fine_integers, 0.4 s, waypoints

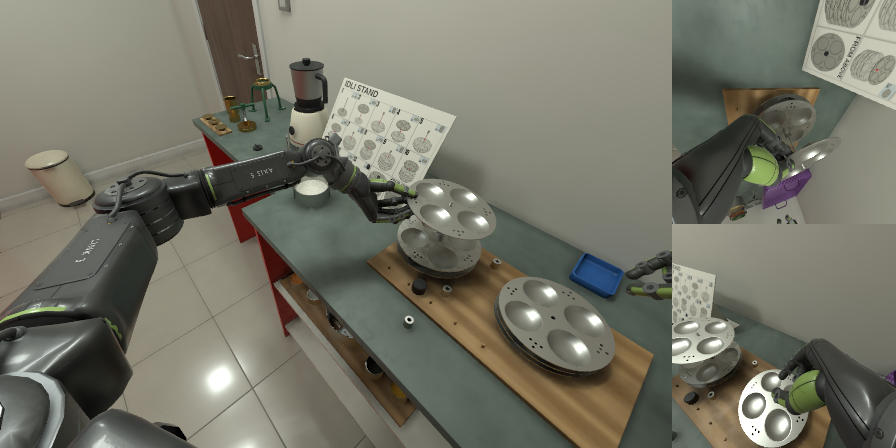R 459 -289 223, 16 54 -83, 96 -27 1, 5, tips 15 32 124, 15 61 125, 6 44 74, -10 40 66, -22 39 60. L 599 39 177, 27 -96 3, -4 2 100, 0, tips 16 -39 124, 22 -51 126, 4 -51 125, -12 -53 120, -27 -48 109. Base. Camera 101 27 546, 68 25 -68, 34 -94 0
45905,-28882,22266,-21573,-16464,-6724,530,1531,3201,12432,1546,6093,12521,639,4368,7412,-1007,4015,6574,-2164,3898,5951,59898,3874,17660,15332,1814,2428,0,1600,-3907,12376,2184,-5060,12570,423,-5078,12522,-1241,-5332,12031,-2714,-4798,10895,0,0,0

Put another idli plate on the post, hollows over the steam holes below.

46024,-28626,22066,-21572,-16460,-6726,814,1539,2849,12431,1530,6520,12525,631,4280,7408,-1013,4024,6666,-2114,3825,5950,59898,3874,17060,15227,1734,2474,0,1968,-6598,11066,1927,-3456,11850,476,-4225,12068,-1240,-5421,12027,-2782,-4874,10889,-5,-28,-7
